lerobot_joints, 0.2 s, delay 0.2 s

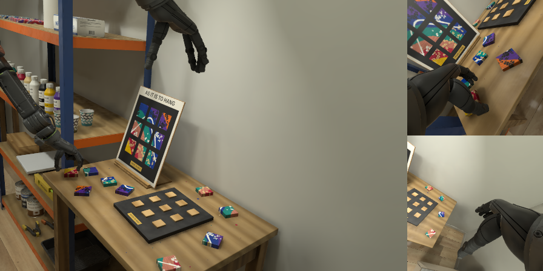R joints -7 128 22 112 107 -56 39, 481 -302 530, 0 0 -100, 100 0 0, 81, tips 13 -10 103, 18 89 104, 3 90 105, -11 90 102, -24 88 86. L joints 65 70 -119 107 -1 -29 92, 412 322 52, 0 0 -100, -99 17 0, 56, tips 13 -5 104, 20 -74 105, 5 -74 105, -8 -34 55, -18 -33 50. Torso joints 875. Base. Camera 184 -866 607, 54 78 -31, 84 -53 11
{"right_j1.pos": -6.8, "right_j2.pos": 127.8, "right_j3.pos": 22.0, "right_j4.pos": 112.5, "right_j5.pos": 107.3, "right_j6.pos": -55.6, "right_j7.pos": 38.5, "right_grip.pos": 100, "right_thumb_x.pos": 12.5, "right_thumb_y.pos": -10.3, "right_thumb_z.pos": 103.3, "right_index_x.pos": 17.8, "right_index_y.pos": 89.0, "right_index_z.pos": 104.3, "right_middle_x.pos": 3.3, "right_middle_y.pos": 89.6, "right_middle_z.pos": 105.3, "right_ring_x.pos": -10.6, "right_ring_y.pos": 89.9, "right_ring_z.pos": 102.2, "right_little_x.pos": -23.7, "right_little_y.pos": 87.8, "right_little_z.pos": 85.8, "left_j1.pos": 64.6, "left_j2.pos": 70.0, "left_j3.pos": -118.9, "left_j4.pos": 106.9, "left_j5.pos": -0.7, "left_j6.pos": -28.8, "left_j7.pos": 92.2, "left_grip.pos": 70, "left_thumb_x.pos": 13.0, "left_thumb_y.pos": -5.0, "left_thumb_z.pos": 104.3, "left_index_x.pos": 19.5, "left_index_y.pos": -73.9, "left_index_z.pos": 105.3, "left_middle_x.pos": 5.3, "left_middle_y.pos": -74.1, "left_middle_z.pos": 105.2, "left_ring_x.pos": -8.3, "left_ring_y.pos": -34.2, "left_ring_z.pos": 55.1, "left_little_x.pos": -18.1, "left_little_y.pos": -32.7, "left_little_z.pos": 50.5, "t1.pos": 875.5, "forward.pos": 0.0, "left.pos": 0.0, "turn_left.pos": 0.0}

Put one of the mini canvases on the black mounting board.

{"right_j1.pos": -6.8, "right_j2.pos": 127.8, "right_j3.pos": 22.0, "right_j4.pos": 112.4, "right_j5.pos": 107.3, "right_j6.pos": -55.6, "right_j7.pos": 38.5, "right_grip.pos": 100, "right_thumb_x.pos": 12.5, "right_thumb_y.pos": -10.3, "right_thumb_z.pos": 103.3, "right_index_x.pos": 17.8, "right_index_y.pos": 89.0, "right_index_z.pos": 104.3, "right_middle_x.pos": 3.3, "right_middle_y.pos": 89.6, "right_middle_z.pos": 105.3, "right_ring_x.pos": -10.6, "right_ring_y.pos": 89.9, "right_ring_z.pos": 102.2, "right_little_x.pos": -23.7, "right_little_y.pos": 87.8, "right_little_z.pos": 85.8, "left_j1.pos": 67.1, "left_j2.pos": 71.5, "left_j3.pos": -119.9, "left_j4.pos": 98.0, "left_j5.pos": 3.1, "left_j6.pos": -16.3, "left_j7.pos": 86.2, "left_grip.pos": 66, "left_thumb_x.pos": 12.0, "left_thumb_y.pos": -5.9, "left_thumb_z.pos": 104.3, "left_index_x.pos": 19.5, "left_index_y.pos": -72.2, "left_index_z.pos": 105.4, "left_middle_x.pos": 5.3, "left_middle_y.pos": -72.4, "left_middle_z.pos": 105.3, "left_ring_x.pos": -8.3, "left_ring_y.pos": -34.2, "left_ring_z.pos": 56.1, "left_little_x.pos": -17.1, "left_little_y.pos": -32.7, "left_little_z.pos": 50.4, "t1.pos": 875.5, "forward.pos": 0.0, "left.pos": 0.0, "turn_left.pos": 0.0}
